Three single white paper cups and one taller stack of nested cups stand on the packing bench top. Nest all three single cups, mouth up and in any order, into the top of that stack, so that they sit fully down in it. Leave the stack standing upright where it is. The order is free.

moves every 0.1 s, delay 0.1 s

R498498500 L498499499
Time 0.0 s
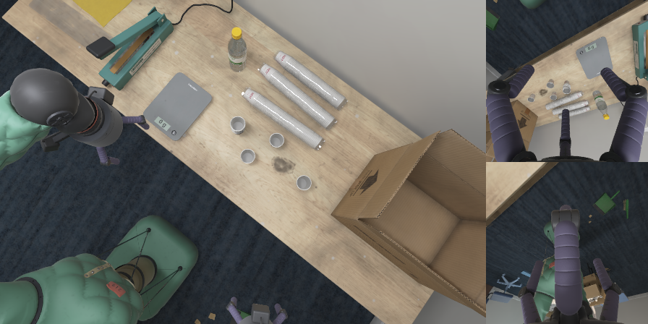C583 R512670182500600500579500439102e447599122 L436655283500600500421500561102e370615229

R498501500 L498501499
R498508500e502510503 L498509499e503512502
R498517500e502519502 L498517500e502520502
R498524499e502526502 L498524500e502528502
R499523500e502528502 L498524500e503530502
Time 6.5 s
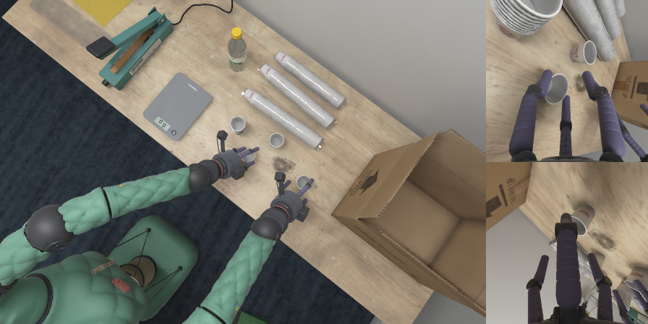C583 R552729257553570548448572453080e469651164 L511738286565566539556425534053e397661231

L497488498
L497477498
L497460499
L497451500500501500500
L495445506500502501500
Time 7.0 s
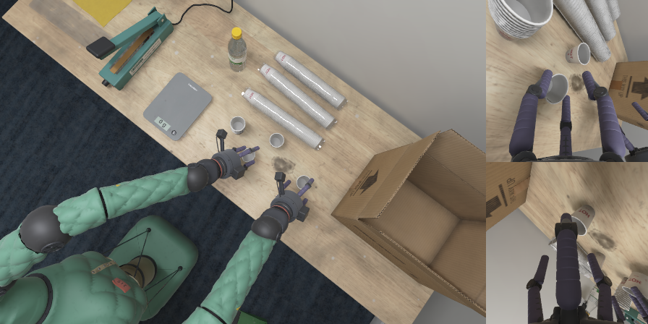C583 R552729257553570548448572453080e469651164 L510730286565565539556424534053e396655230

L493444514
L488452527500502500500
L485463539500502500500
L482479548500502500500
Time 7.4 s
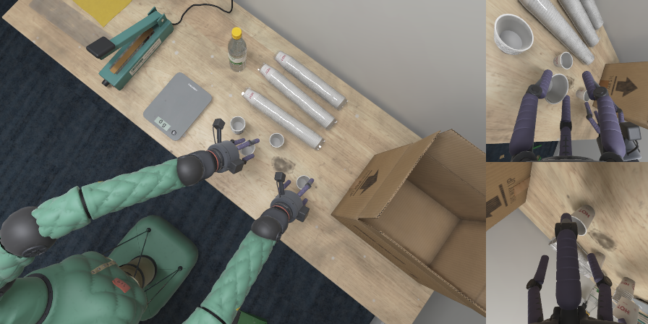C583 R552729257553570548448572453080e469651164 L508713292565566538557425533053e392650232

R498498500 L482491550500502500500
L483501544
L486505535
L491505520500501499500
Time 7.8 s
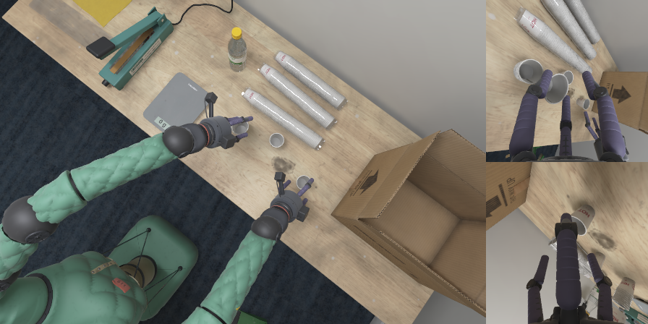C583 R552729257553570548448572453080e469651164 L503711308566566536558425532053e390657238

hold
L497499502
hold
hold
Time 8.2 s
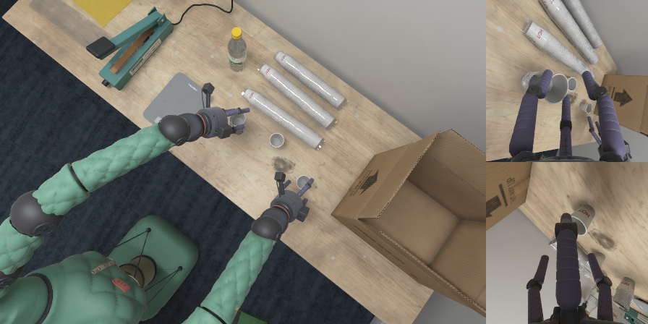C583 R552729257553570548448572453080e469651164 L502712312566566536558425531053e390659239

hold
R503505505 L498508500
R509513509500500500491 L498517500
R513520514 L498527500
R514522515 L498529500
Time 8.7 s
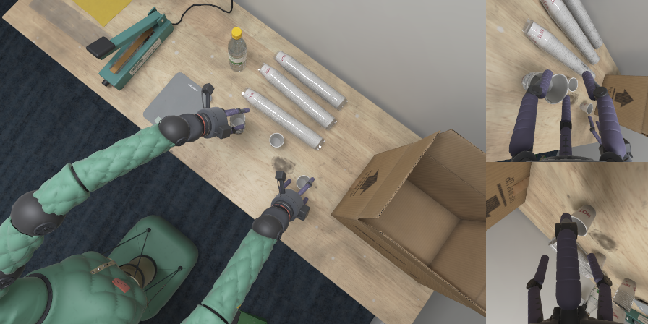C583 R554731259553570548448572453080e471656167 L501715312566566536558425532053e391661240

R511517513 L498525499
R508512508 L497518498
R504505504 L497510498
hold
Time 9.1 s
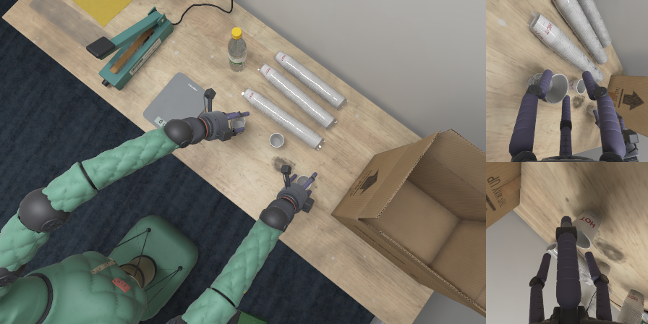C583 R559738263553570548448571453071e472664172 L502724312566566536558425532053e391664240

hold
R498498499500500499481 L498499499500500500516
hold
L498498500
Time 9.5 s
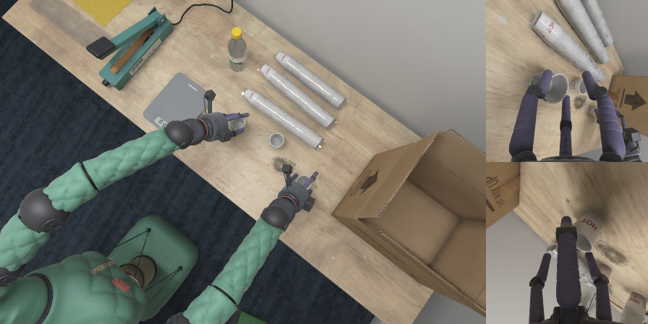C583 R559738264553570548448572453071e472665172 L501725312566566536558425532053e391664240

hold
hold
hold
hold
